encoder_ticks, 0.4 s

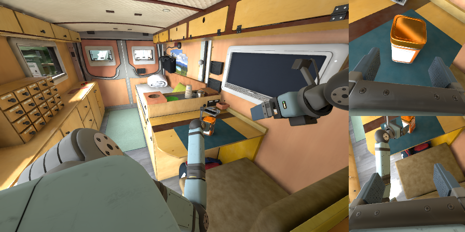R joints 80 -4 -62 92 -118 72 20, 531 234 396, 28 71 -64, 93 -37 0, 94. L joints 32 -8 47 100 -2 -56 151, 646 609 116, 80 43 -42, 47 -88 0, 94. Torso joints 197. Camera 112 79 566, 43 77 -47, 87 -49 0
2955,2007,1345,3093,704,2862,2280,94,2408,1961,2577,3188,2027,1414,3770,94,197

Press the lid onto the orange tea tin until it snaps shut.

2956,2007,1346,3092,704,2863,2280,94,2447,1951,2569,3271,1940,1221,3788,94,197
